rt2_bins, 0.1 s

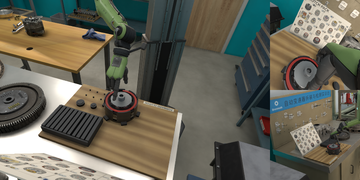R 317 -362 144, 6 6 -100, 82 -58 1, 71, tips 15 -12 123, 15 104 124, 7 43 74, -10 40 66. Base. Camera 841 -464 617, -71 23 -66, 24 97 7

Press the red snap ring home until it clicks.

0 129 128 118 128 128 132 68 128 128 128 128 128 128 128 128 128 128 128 128 128 128 128
